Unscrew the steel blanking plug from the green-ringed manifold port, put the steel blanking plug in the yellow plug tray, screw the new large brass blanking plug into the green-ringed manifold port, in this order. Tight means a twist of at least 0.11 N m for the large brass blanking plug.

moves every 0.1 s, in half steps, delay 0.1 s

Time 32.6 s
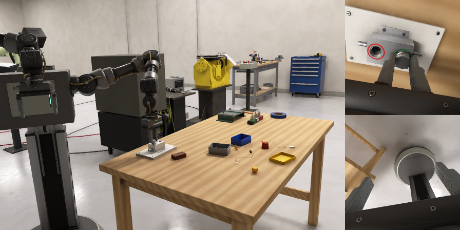C513 R367563530500600500404500472110e303480546 L471623613500600500437500422025e472521664

hold
L498500501500508500500
L498500501500548500500
L500498500500588500500
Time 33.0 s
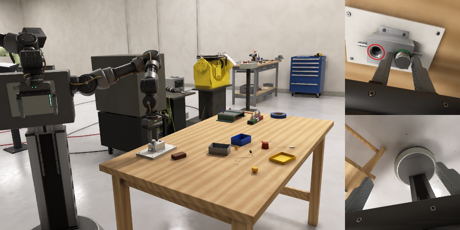C513 R367563530500600500404500472110e303480546 L471623613500600500435500424035e472521664

L499498498500608500500
L499500498500612500500
L500500500500610500500
L500500500500612500500
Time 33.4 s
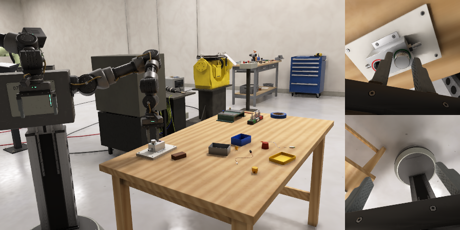C513 R367563530500600500404500472110e303480546 L471623613500600500401500486035e471520663

L500500500500612500500
L500500500499612498500
L500498500499612498500
L498498501500612500500
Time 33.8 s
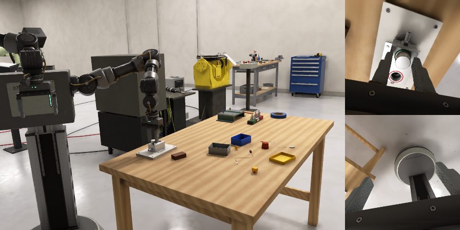C513 R367563530500600500404500472110e303480546 L471623613500600500423500564035e471519663

L498500501500612500500
L500500500500610500500
L500500500500612500500
L500498500499612498500
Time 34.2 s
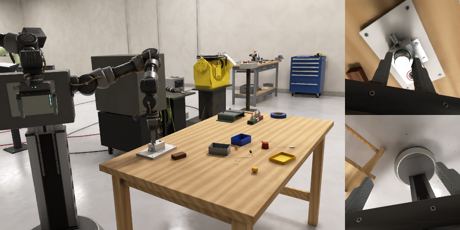C513 R367563530500600500404500472110e303480546 L471623613500600500495500600035e471518663

L499498498499610498500
L499500498502612499500
L500500500502612499500
L500500500500610500500
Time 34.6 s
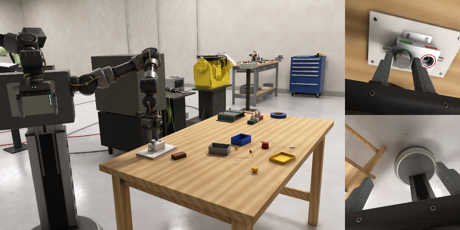C513 R367563530500600500404500472110e303480546 L471623613500600500571500571035e471518662

L498500501500610500500
L498500501500610500500
L500498500500610500500
L500500500500612500500
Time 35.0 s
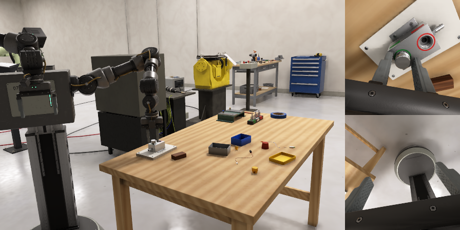C513 R367563530500600500404500472110e303480546 L471623613500600500600500496035e471517662

L500500500500612500500
L500500500500610500500
L500498500500612500500
L500498500500604500500
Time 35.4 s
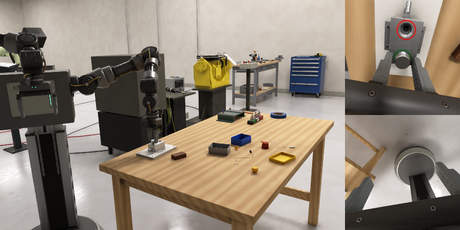C513 R367563530500600500404500472110e303480546 L471623613500600500564500423035e471516661

L500500500500566500500
hold
hold
L498498501500500500465
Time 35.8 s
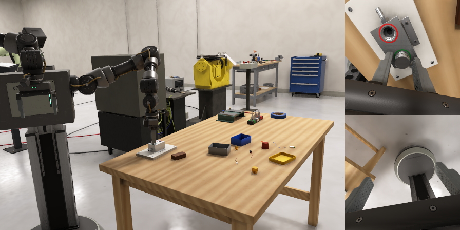C513 R367563530500600500404500472110e303480546 L471623613500600500519500402035e471515661

hold
hold
hold
L500500500500492500500
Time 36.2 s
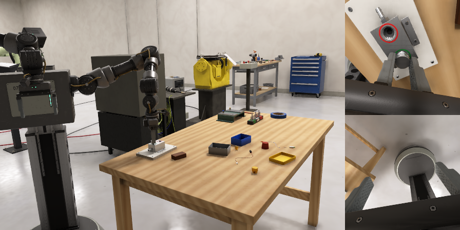C513 R367563530500600500404500472110e303480546 L471623613500600500519500402025e471515661

L500500500500454500500
L500500500500412500500
L500500500500392500500
L500500500500388500500
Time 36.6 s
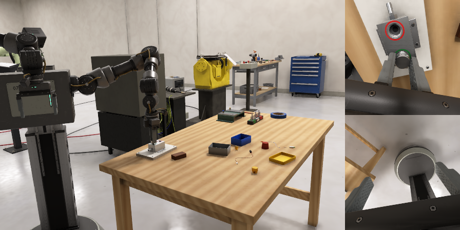C513 R367563530500600500404500472110e303480546 L471623613500600500541500409025e471516661

L500500500500388500500
L500500500500388500500
L500500500498388501500
L500500500498388501500
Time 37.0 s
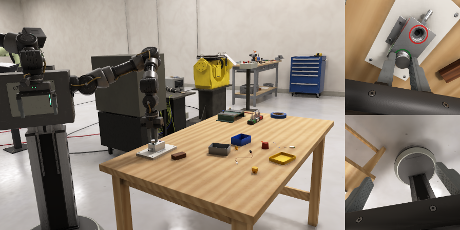C513 R367563530500600500404500472110e303480546 L471623613500600500598500479025e471517662

L500500500500388500500
L500500500500390500500
L500500500500390500500
L500500500500388500500
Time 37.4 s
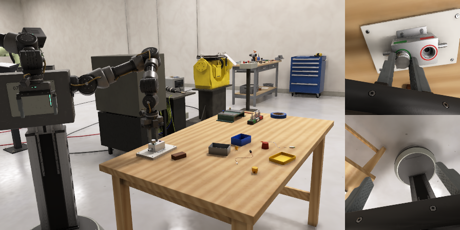C513 R367563530500600500404500472110e303480546 L471623613500600500587500549025e471517662

L500500500500388500500
L500500500500390500500
L500500500498388501500
L500500500498388501500
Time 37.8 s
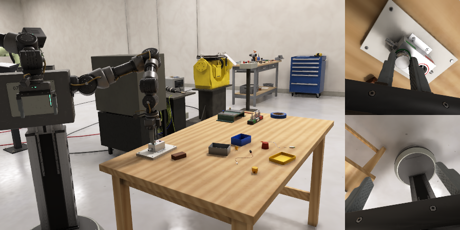C513 R367563530500600500404500472110e303480546 L471623613500600500512500599025e471518663

L500500500498390501500
L500500500498388501500
L500500500500388500500
L500500500500388500500
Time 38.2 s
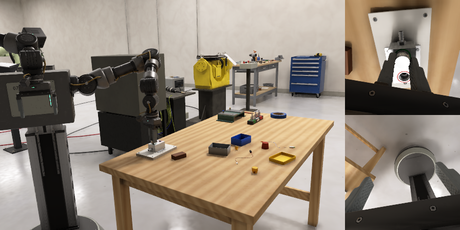C513 R367563530500600500404500472110e303480546 L471623613500600500435500576025e471519663

L500500500500388500500
L500500500500390500500
L500500500500390500500
L500500500500390500500
